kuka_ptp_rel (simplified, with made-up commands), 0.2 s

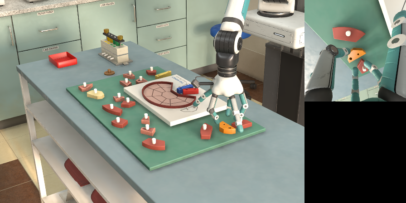R joints -31 46 91 0 43 -149, 563 307 903, 0 0 -100, -100 -1 0, 51, tips 0 -34 147, 113 -36 129, 20 27 147, -19 27 146, -111 -36 130. Torso joints 741. Base. Camera 1436 1347 1586, -45 -79 -42, -86 52 -4

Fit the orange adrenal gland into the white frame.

PTP_REL {A1 -0.08, A2 0.78, A3 -0.61, A4 -0.23, A5 0.12, A6 -0.13}
GRIP(50.9)
